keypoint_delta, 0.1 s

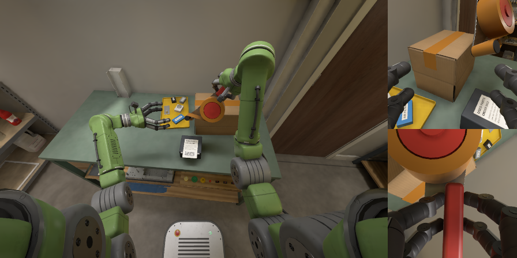R 124 364 494, -10 76 64, -80 -45 40, 16, tips 18 -13 146, 18 18 146, -18 15 146, -18 -17 146. L -147 497 474, 89 21 41, 42 0 -91, 100, tips 19 58 146, 18 -58 147, -18 -58 147, -18 58 147. Base. Head 0 52. Camera 1611, 0 79 61, 100 0 0

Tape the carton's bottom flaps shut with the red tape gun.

R542542506480511479508524473t500524486i500466483m500468484r500535480 L500500500502500495498500503t500500501i500499500m500499500r500500500 B500500500 E499500
